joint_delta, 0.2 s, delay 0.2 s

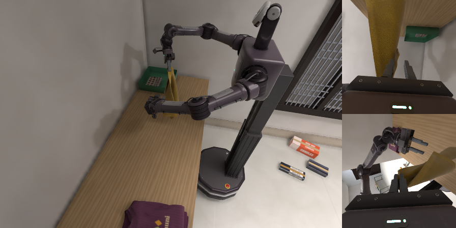R joints 95 28 -86 64 -75 52 -62, 555 -17 526, -28 77 -58, 20 -54 -82, 3. L joints 76 35 -106 62 -15 60 54, 595 58 342, -7 -94 -34, 100 -8 0, 28. Torso joints 936. Base. Camera 338 998 1145, 14 -70 -70, -98 -21 2

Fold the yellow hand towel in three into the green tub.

R500500500500500501499497 L497492500494500498500500 B500500500
